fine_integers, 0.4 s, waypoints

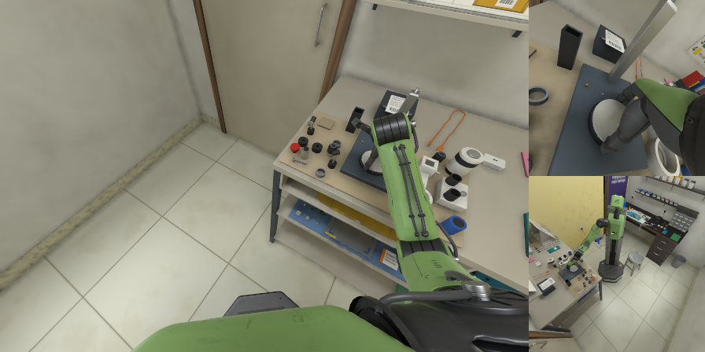R 515 -412 48, 0 -1 -100, 50 -87 1, 85, tips 15 -3 125, 24 98 127, 6 96 125, -10 42 56. Base. Camera 122 -8 574, 57 -6 -82, -11 -99 0
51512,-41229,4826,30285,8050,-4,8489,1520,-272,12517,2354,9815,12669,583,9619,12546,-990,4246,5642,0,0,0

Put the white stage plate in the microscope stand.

51515,-41252,4608,30277,8041,-12,7031,1513,869,12650,2254,9515,12769,585,8650,12536,-990,4346,5542,0,-1,3
